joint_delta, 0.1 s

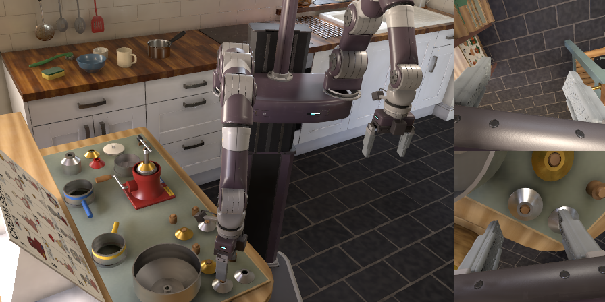R joints 7 79 -2 71 -1 32 -71, 552 -251 94, 1 -1 -100, -91 42 -1, 72. L joints 2 12 16 111 0 40 -2, 405 198 363, 0 0 -100, 0 100 0, 94. Torso joints 930. Base. Camera 1415 -415 1012, -84 14 -53, 12 99 6

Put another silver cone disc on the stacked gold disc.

R501511500490500500499500 B500500500
